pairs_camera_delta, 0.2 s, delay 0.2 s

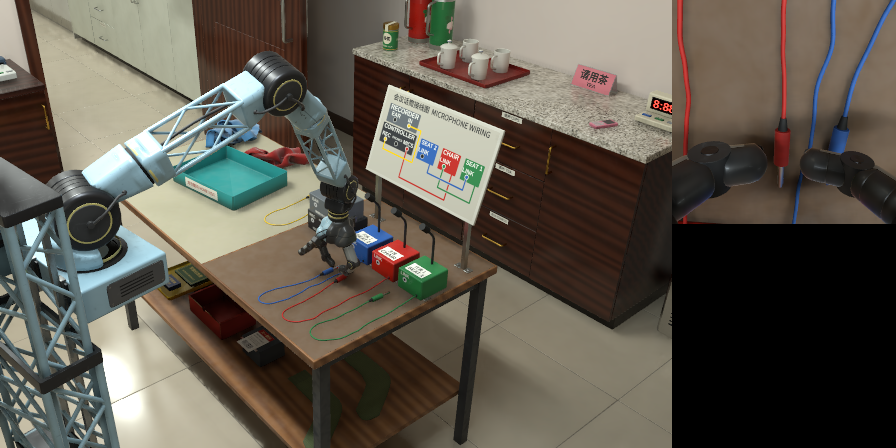R 2 130 2205, -2 85 53, -69 -40 60, 22, tips 0 -24 158, 30 122 159, 0 21 160, -30 122 159. Base. Camera 1280, 0 -86 -51

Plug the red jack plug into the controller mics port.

position x=+0 y=+29 z=+21 grip=-1 thumb thumb_x=+0 thumb_y=+0 thumb_z=+0 index index_x=+0 index_y=+3 index_z=-3 middle middle_x=+0 middle_y=+1 middle_z=+0 ring ring_x=+0 ring_y=+3 ring_z=-3
